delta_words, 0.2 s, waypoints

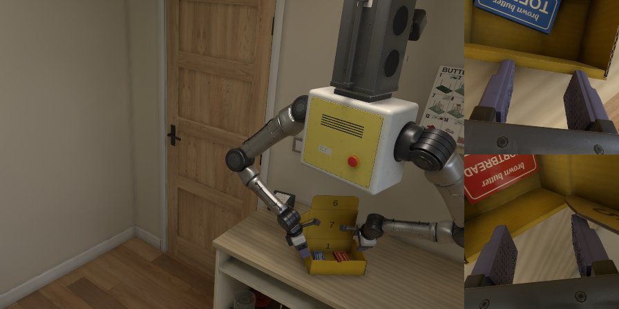R 600 949 1423, -2 82 58, -3 -58 82, 56. L 364 995 1404, 48 88 2, 6 -1 -100, 52. Base. Camera 1076, 2 38 93, 100 -6 0

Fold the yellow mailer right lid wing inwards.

R left 30 away 16 tipnear 1 ccw 1 L left 1 down 9 away 1 tipaway 1 tipleft 2 open 1 B500500500
